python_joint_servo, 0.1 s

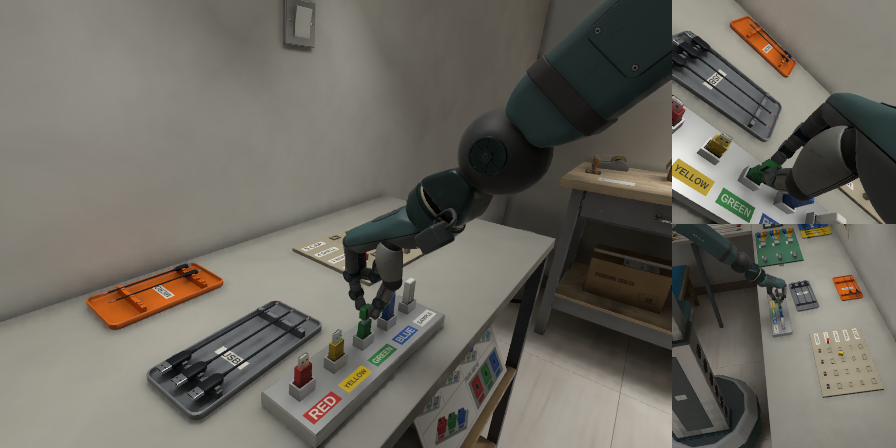R joints 94 11 128 2 0, 41 -484 77, 0 -3 -100, -7 -100 3, 0, tips 16 36 124, 16 56 125, 7 44 65. Torso joints 517. Base. Camera 385 -269 328, -74 -58 -35, -63 77 5
arm.servo_j([1.641, 0.200, 2.230, 0.033, 0.003])
arm.gripper.move(0.000)
arm.move_thumb(0.016, 0.036, 0.124)
arm.move_index(0.016, 0.056, 0.125)
arm.move_middle(0.007, 0.044, 0.065)
torso.move(0.517)
base.move(0.000, 0.000, 0.000)

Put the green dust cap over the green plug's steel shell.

arm.servo_j([1.641, 0.202, 2.231, 0.030, 0.003])
arm.move_thumb(0.016, 0.041, 0.122)
arm.move_index(0.017, 0.050, 0.123)
arm.move_middle(0.006, 0.044, 0.065)
